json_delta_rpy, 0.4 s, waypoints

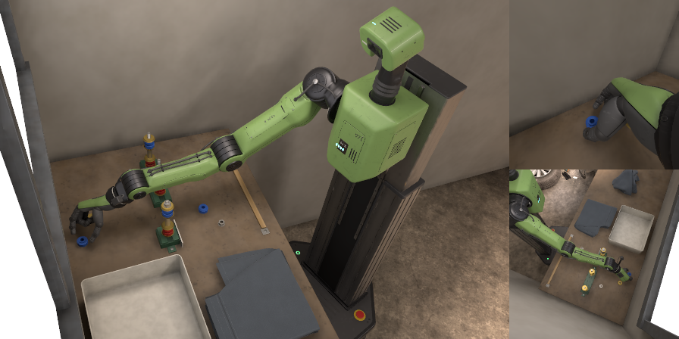R 749 -377 842, 53 28 -80, 46 -89 0, 29, tips 15 16 124, 15 77 126, 6 43 75, -10 40 66. Base. Camera 1037 522 2109, -50 -47 -73, -76 64 11

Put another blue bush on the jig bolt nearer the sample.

{"arm": {"position": {"x": 1.3, "y": 0.1, "z": -24.3}, "rotation": {"roll": 0.2, "pitch": 0.0, "yaw": 0.6}, "grip": 0.29, "thumb": {"thumb_x": 0.1, "thumb_y": 0.6, "thumb_z": 0.1}, "index": {"index_x": 0.0, "index_y": -0.3, "index_z": 0.0}, "middle": {"middle_x": 0.0, "middle_y": 0.0, "middle_z": 0.3}, "ring": {"ring_x": 0.0, "ring_y": 0.0, "ring_z": 0.3}}, "base": {"forward": -0.2, "left": 0.0, "turn_left": 0.0}}
